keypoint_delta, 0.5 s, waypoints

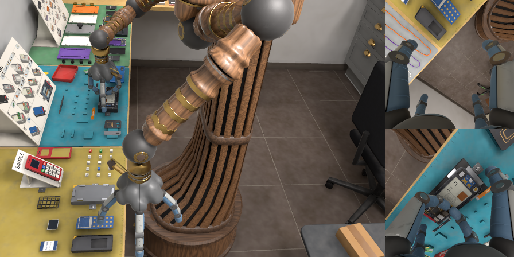R -315 1079 1488, 4 100 0, -99 4 -10, 3, tips 0 -12 163, 116 0 177, 0 11 163, -115 0 177. L -72 917 677, 0 100 0, -9 0 100, 195, tips 0 110 179, 110 0 179, 0 -110 179, -110 0 179. Base. Camera 1937, 6 64 76, 100 -9 0

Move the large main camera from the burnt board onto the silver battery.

R500500500510500501490500499t500496500i517500491m500506500r484500492 L500500500500501500500500500 B500500500
